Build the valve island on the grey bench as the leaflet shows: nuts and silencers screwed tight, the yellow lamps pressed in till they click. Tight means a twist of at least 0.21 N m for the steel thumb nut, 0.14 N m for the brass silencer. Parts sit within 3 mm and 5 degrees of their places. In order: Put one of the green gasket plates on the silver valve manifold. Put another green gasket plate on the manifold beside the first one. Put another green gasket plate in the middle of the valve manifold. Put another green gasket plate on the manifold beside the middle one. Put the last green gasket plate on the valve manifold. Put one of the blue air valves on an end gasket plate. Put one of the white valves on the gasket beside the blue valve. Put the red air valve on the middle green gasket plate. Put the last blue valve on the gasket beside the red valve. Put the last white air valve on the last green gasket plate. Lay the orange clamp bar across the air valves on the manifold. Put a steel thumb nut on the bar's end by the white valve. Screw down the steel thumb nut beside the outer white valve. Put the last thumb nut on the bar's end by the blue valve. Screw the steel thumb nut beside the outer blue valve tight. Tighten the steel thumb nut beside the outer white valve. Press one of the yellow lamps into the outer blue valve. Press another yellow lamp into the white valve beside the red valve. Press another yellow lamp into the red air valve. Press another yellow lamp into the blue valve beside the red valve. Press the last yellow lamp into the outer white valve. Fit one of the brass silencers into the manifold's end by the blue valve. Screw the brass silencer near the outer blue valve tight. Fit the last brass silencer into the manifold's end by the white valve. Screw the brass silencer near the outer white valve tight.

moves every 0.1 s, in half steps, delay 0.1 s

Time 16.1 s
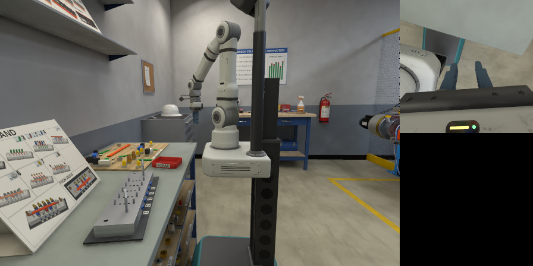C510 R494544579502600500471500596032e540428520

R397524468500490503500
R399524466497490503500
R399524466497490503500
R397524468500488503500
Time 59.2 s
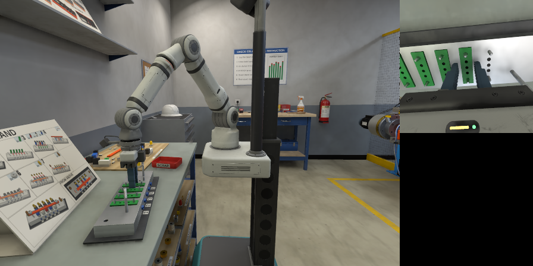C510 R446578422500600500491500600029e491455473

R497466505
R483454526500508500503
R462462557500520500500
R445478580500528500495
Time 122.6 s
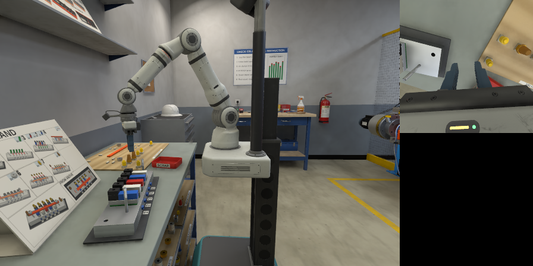C510 R427559476501600500455501589031e492440505

R456508602501474502500
R456508602501474502500
R456508602500476500500
R456508602502476499500
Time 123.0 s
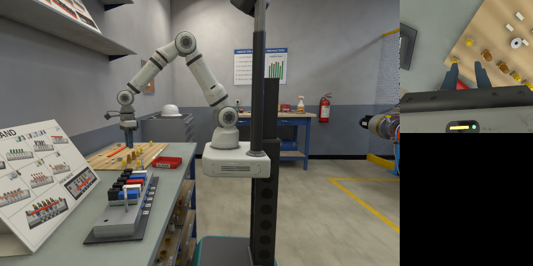C510 R419561495500600500440500580031e487442514

R456508602503474500500
R459508602501474502500
R459508602501474502500
R456508602501474502500
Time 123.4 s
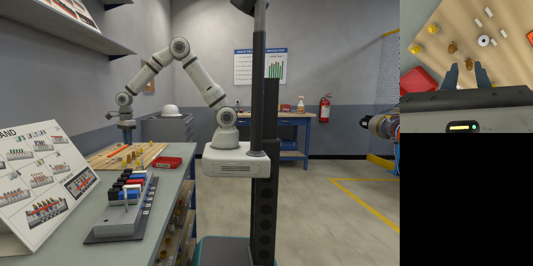C510 R408563520501600500425501566031e481445523

R456508602501474502500
R458506601500474500500
R458506601500474500500
R456508602501476502500
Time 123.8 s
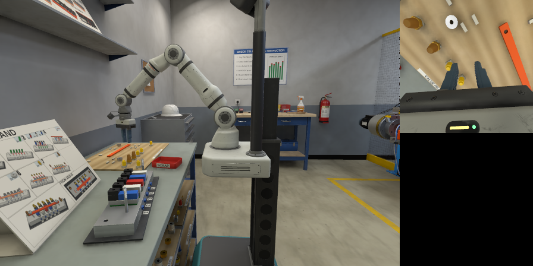C510 R399565543501600500413501550031e474451533

R458508604501476502500
R458508604501474502500
R456508602501474502500
R456508602501474502500
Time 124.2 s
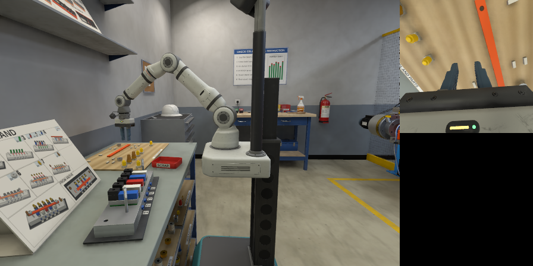C510 R390566565501600500405501532031e467459544

R459508599500476500500
R461508595500478500500
R467506577501480502500
R477504555501486502500
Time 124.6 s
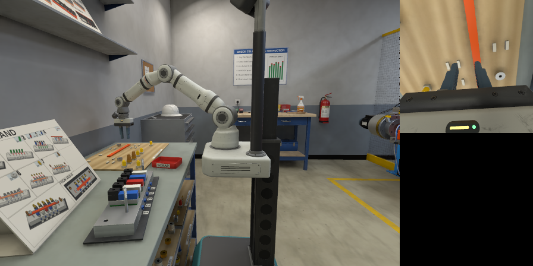C510 R381568586501600499401501514031e460472556

R488502532501492502500
R495500512
hold
hold
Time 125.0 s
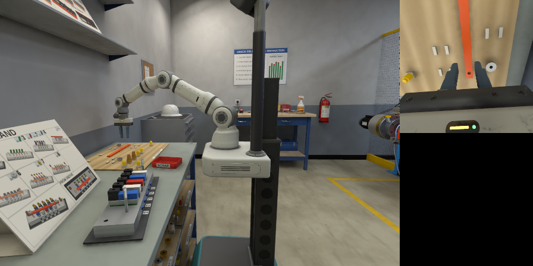C510 R377569594501600500400501507031e458478560

hold
R498512483
R495524461
R492532446
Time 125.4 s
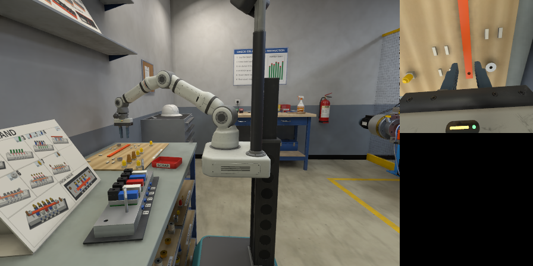C510 R377570593500600500400501507031e458478559

R493534440
R494538439
R493538440
R496536459
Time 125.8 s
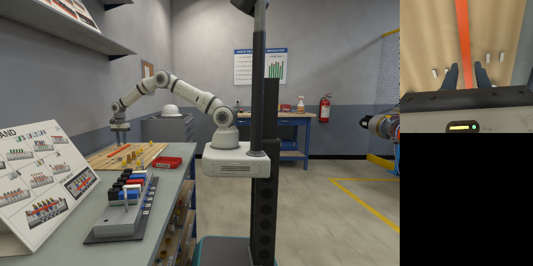C510 R376577581500600500400500507031e455478553

R498534480
R500528494
R499518498
R500508500
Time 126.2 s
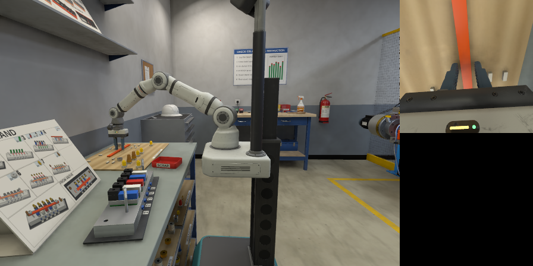C510 R375585575501600500400501507031e453480551

hold
hold
R500502500500500500478
hold
hold
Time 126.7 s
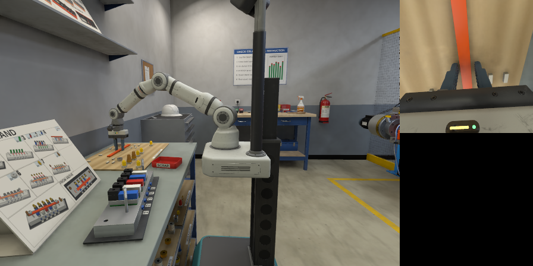C510 R375585575500600500400500507030e453481551

hold
hold
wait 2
R500492500
R500478500
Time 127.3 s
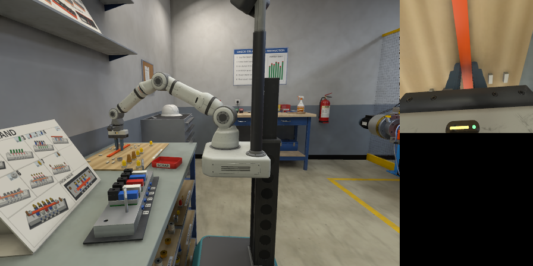C510 R375585575501600500400501507020e453481551

R500460500
R503450500
R501452502
R500462500
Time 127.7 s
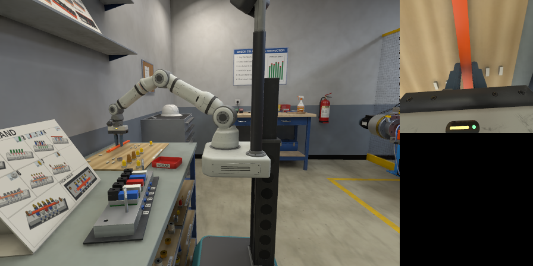C510 R375577575500600500400500507020e455477551

R500476500
hold
hold
hold
R508480482
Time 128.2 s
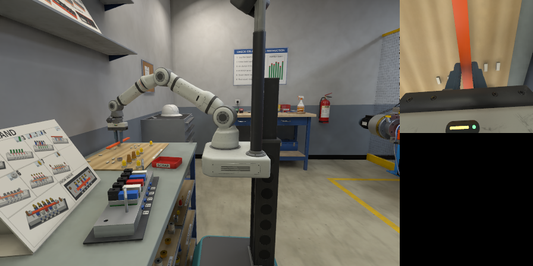C510 R375573575500600500400500507020e456475550

R517464461
R531464435500498500500
R542476415
R546484404502498499500
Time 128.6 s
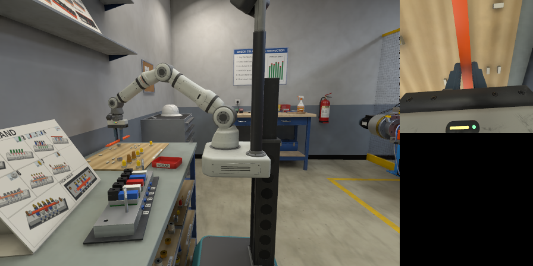C510 R378568567500600500400500507020e460468546

R546486401502498499500
R548490403499496498500
R546490404
R546488404499498498500
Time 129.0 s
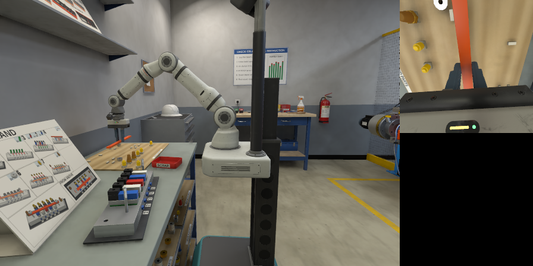C510 R388565546501600501400501505020e467457535

R548488403500496500500
R548490403
R545488402
R545488402499498498500
